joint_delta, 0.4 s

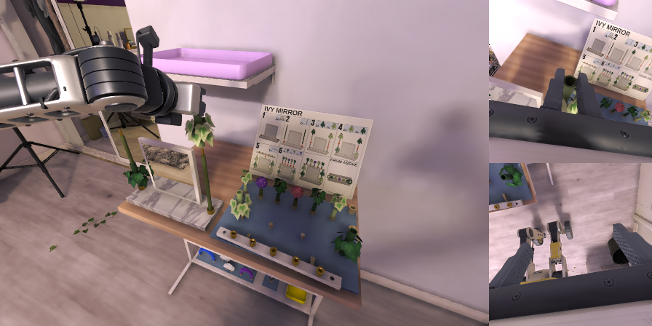R joints 140 56 -109 96 -61 110 -140, 387 -300 413, 0 0 -100, 0 -100 0, 110. L joints 113 74 -97 133 47 -72 -108, 489 287 362, 88 10 -46, 11 -99 0, 18. Torso joints 346. Base. Head 21 35. Camera 122 32 516, 77 29 -57, 36 -93 0

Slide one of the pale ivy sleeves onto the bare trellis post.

L457508479519431517538498 B500500500 E500500
